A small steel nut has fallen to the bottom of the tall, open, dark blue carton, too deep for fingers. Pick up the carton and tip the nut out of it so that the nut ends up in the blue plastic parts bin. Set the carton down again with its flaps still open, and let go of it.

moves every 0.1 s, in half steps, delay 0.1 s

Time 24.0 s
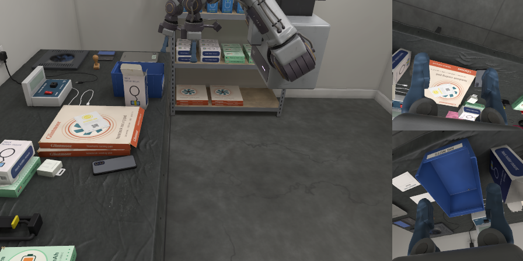C532 R468622618478598501495500400072e532535618 L500601533500600500505500400072e530528483

R503496523499500483500
hold
hold
hold
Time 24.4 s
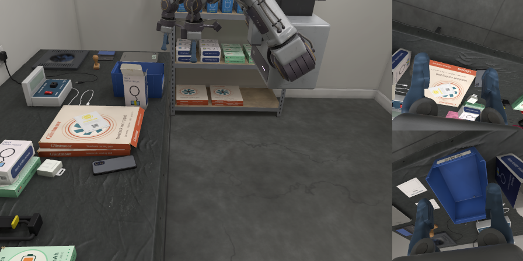C532 R468621621488599501495500400072e529536615 L500601533500600500505500400072e530528483

hold
hold
hold
hold
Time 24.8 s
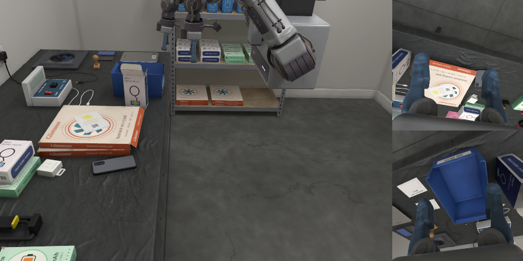C532 R468621621488599501495500400072e528536615 L500601533500600500505500400072e530528483

hold
hold
hold
hold
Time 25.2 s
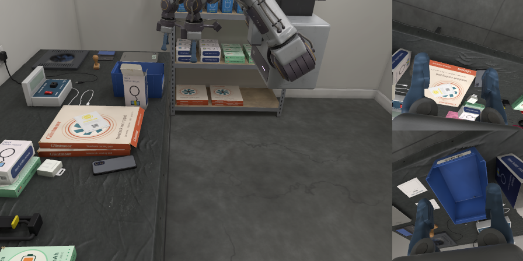C532 R468621621488599501495500400072e528536615 L500601533500600500505500400072e530528483

done
